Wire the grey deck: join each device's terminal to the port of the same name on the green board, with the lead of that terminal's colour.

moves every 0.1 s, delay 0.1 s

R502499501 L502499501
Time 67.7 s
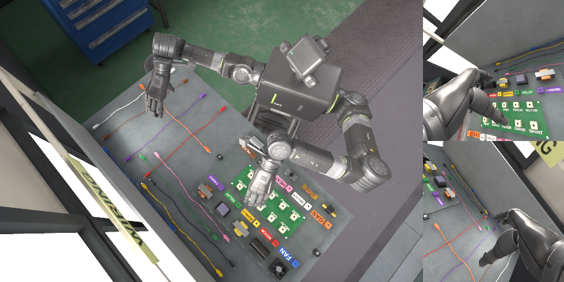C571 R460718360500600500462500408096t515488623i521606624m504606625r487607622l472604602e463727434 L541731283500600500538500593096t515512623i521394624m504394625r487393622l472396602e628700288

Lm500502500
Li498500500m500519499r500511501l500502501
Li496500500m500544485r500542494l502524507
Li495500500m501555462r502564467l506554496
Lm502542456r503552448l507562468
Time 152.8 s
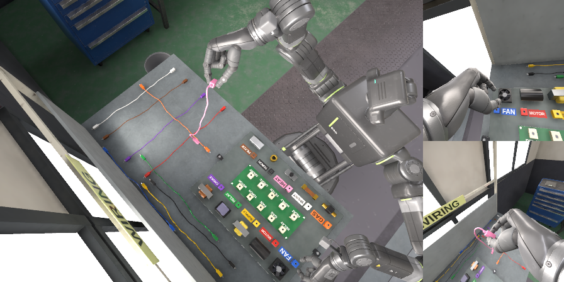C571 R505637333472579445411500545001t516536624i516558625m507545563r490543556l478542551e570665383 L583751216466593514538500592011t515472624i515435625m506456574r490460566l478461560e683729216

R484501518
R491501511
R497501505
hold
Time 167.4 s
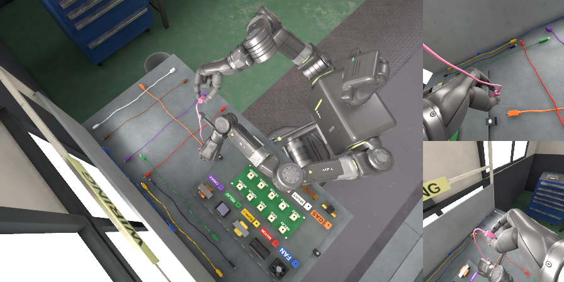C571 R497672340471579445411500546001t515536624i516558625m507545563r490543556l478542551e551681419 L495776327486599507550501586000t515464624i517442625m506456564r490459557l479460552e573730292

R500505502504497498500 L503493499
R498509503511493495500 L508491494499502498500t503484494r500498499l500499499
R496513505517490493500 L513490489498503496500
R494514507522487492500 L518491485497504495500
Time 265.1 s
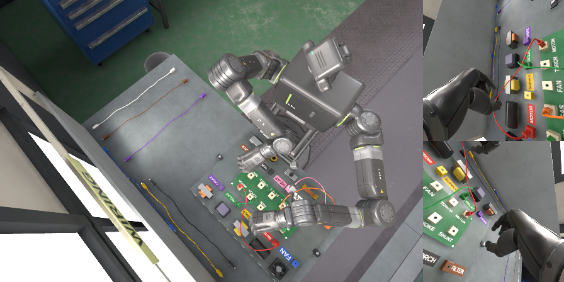C571 R533756313476593527427501431016t515525624i515569625m506543574r490541566l479539559e513679372 L542756251494593465598499482016t515475624i515431625m506457574r490460566l478461560e642734263

B523438435
B522439435
B521443440
B519451448
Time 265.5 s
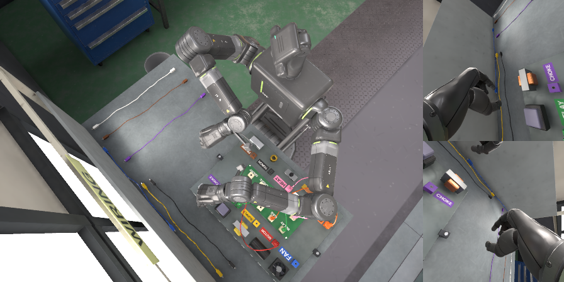C571 R495756339481593531416501446016t515525624i515569625m506543574r490541566l479539559e487679400 L492756276488593466593499464016t515475624i515431625m506457574r490460566l478461560e593734269

B515460458
B511472470
R500500501 B506485483
hold
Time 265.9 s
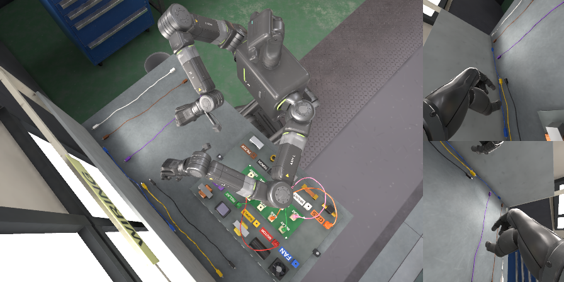C571 R473756360485593533410501457016t515525624i515569625m506543574r490541566l479539559e472679423 L462756299484593468588499453016t515475624i515431625m506457574r490460566l478461560e560734279

hold
hold
hold
hold
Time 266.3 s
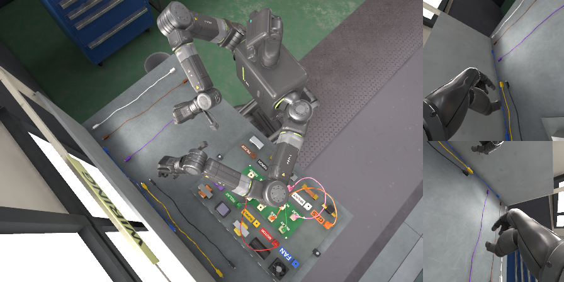C571 R473756361485593533410501457016t515525624i515569625m506543574r490541566l479539559e471679424 L461756300483593468588500452016t515475624i515431625m506457574r490460566l478461560e558734280

hold
hold
hold
R502499504501502501500 L498499503499500501500
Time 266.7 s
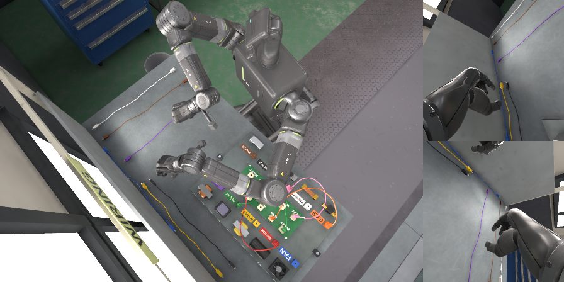C571 R471756362486593533409501458016t515525624i515569625m506543574r490541566l479539559e471679425 L459756301484593468588499452016t515475624i515431625m506457574r490460566l478461560e557734280

R503500509502505501500 L493500506498501501500
R506501517505512502500 L483500512495503502500
R509501524507518502500 L473500516493505504500
R512501530509522503500 L466501520492506505500
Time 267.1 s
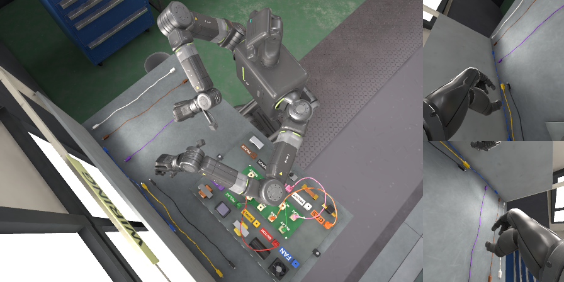C571 R473756365487592537406501465016t515525624i515569625m506543574r490541566l479539559e472679423 L456756302482592466587499450016t515475624i515431625m506457574r490460566l478461560e554734281

R513502533511525503500 L464503522491506506500
R514505535512526502500 L462504523490507507500
R513507535512527500500e504505485 L462506522490507507500
R512509536512527499500 L462509521490506507500
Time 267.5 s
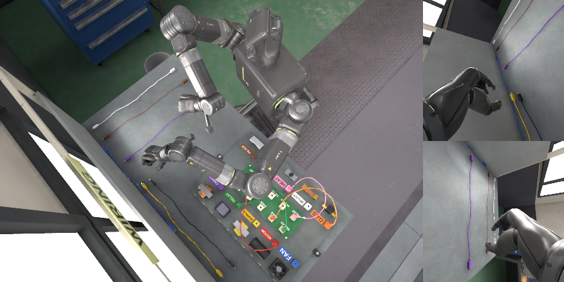C571 R478757378499585552400500498016t515525624i515569625m506543574r490540566l479539559e475679418 L441757310471586457582499443016t515475624i515431625m506457574r490460566l478461560e543735288

R512511536512527498500 L462511522491506508500
R512514537512526497500 L461514522491507508500
R511516537511526496500 L461516521491507508500
R510522537510526495500 L461521520491507508500e478511524
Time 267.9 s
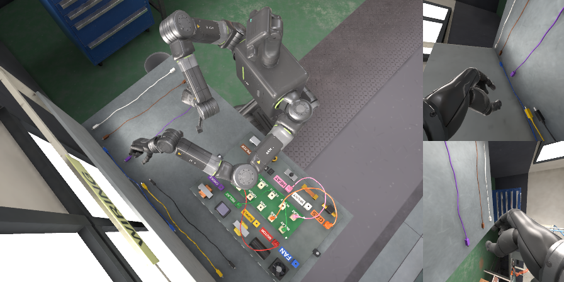C571 R484761392523575562406500535016t515525624i515569625m506543574r490540566l479539559e473681416 L425762318459576450577499436016t515475624i515431625m506457574r490460566l478461560e532737297

R509528537509526494500 L462528519492506509500
R507537534508522494500 L466536516493505508500
R505544528506518495500e472543506 L472544513494505506500
R503543517503510497500e478544499 L484543507
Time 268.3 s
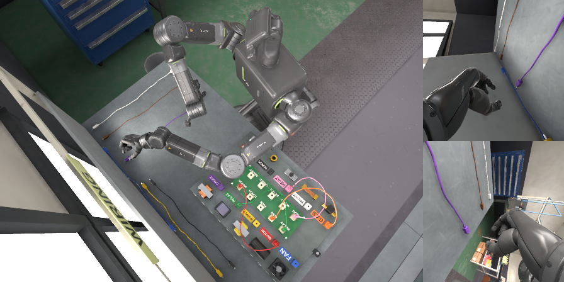C571 R489772407550565558424500566016t515525624i515569625m506543574r490540566l479539559e465690420 L409772326446565446571500430016t515475624i515431625m506457574r490460566l478461560e523743308

R502537507501504499500e488535493 L495537503499501502500e497514509
R501523501 L501524501e500513505
R501512500 L502511500
L502505502
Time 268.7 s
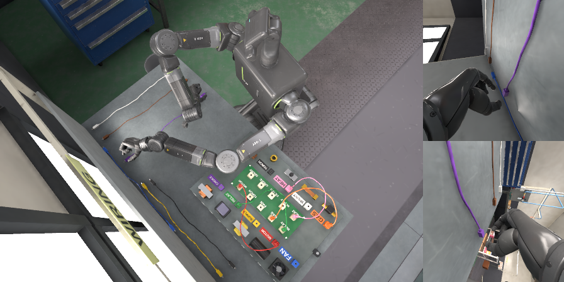C571 R490787410557561555431500572016t515525624i515569625m506543574r490540566l479539559e459704419 L404787327443561445569500428016t515475624i515431625m506457574r490460566l478461560e522750312

R500501502
hold
hold
hold
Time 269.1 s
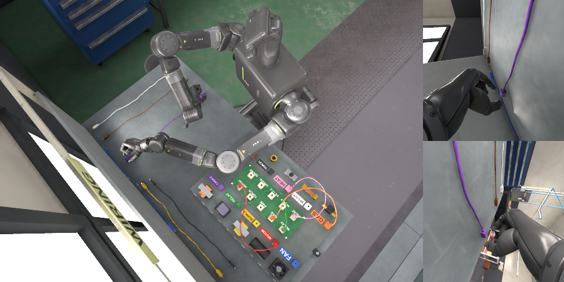C571 R490788410557561555431500572016t515525624i515569625m506543574r490540566l479539559e458704419 L404789327443562446569500428016t515475624i515431625m506457574r490460566l478461560e522751313

hold
L501498501
R500499501
hold
L502499502
hold
